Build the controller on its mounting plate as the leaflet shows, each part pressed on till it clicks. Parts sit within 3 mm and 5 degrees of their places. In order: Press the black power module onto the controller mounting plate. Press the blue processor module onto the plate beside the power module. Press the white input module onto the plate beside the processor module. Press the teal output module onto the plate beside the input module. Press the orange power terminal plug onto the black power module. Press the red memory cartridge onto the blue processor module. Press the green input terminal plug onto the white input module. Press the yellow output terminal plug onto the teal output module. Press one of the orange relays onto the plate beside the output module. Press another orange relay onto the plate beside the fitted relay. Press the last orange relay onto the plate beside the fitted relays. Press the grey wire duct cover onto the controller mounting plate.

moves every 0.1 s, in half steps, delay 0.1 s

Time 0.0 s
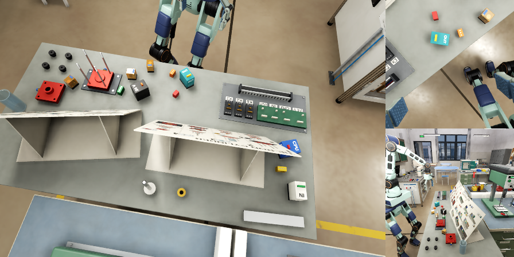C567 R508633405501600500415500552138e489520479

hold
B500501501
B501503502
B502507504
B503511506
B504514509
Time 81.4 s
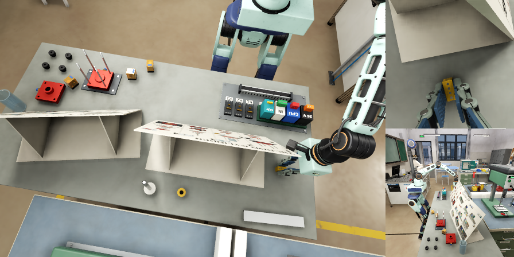C567 R585689295486599500506501600015e606574368

R503448509
R509428523e513448531
R512422542502502501500e520438545
R521426562
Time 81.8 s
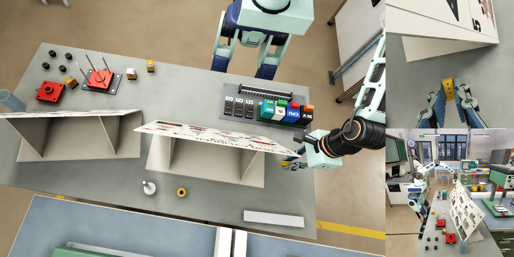C567 R586677298486599500507501600015e607566373

R520438577503504499500
R518448587
R509456593502504501500
R499466598502504501500
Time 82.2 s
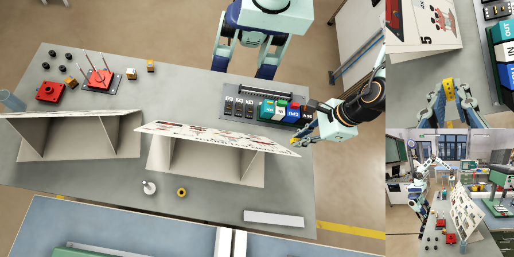C567 R590664316487599500509501600015e610550387

R485474601502506501500
R471484596503506499500
R460492594504504501500
R450500587503504502500
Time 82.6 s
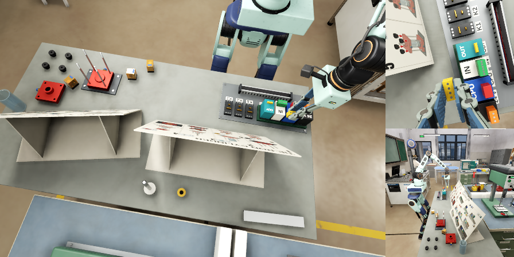C567 R586659337487599501513501599015e608536402

R452510574502504501500
R461520558
R471528539
R487534515
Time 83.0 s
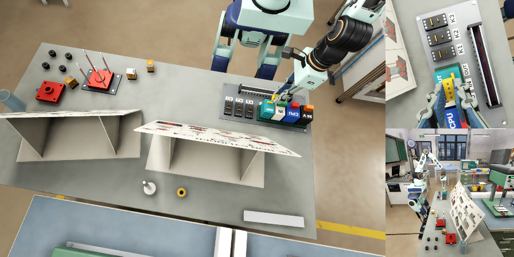C567 R576662352486599502514500599015e602529410

R498528503
R500514500
hold
hold
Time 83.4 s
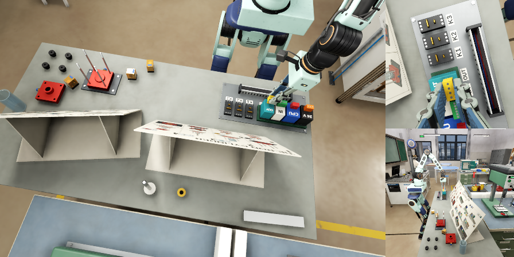C567 R575667353486599502515500599015e603531407

hold
R500506500
R500512500
R500516500
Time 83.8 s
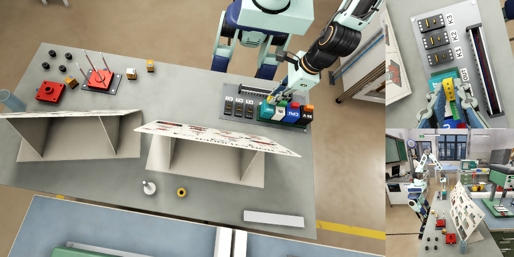C567 R575667353486599502515500599015e603531406

R500516500
R500518500
R500522500498500499500
R500528500
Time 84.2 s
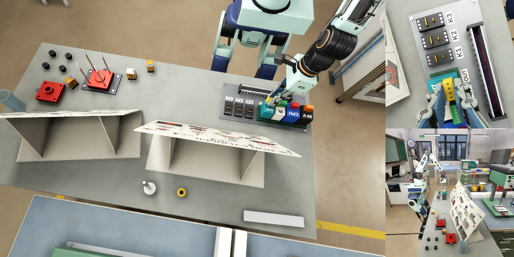C567 R575670353486599502515500599015e604533404

R500526500
R500524500
hold
hold
R500510500
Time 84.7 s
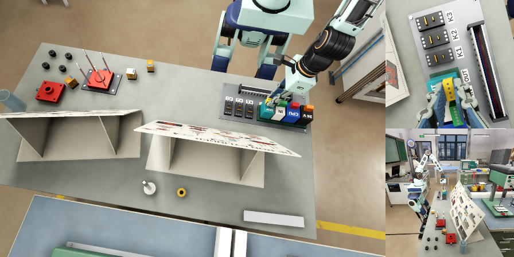C567 R575671353486599501515501599015e604533403

R500498500
R500496500
hold
hold
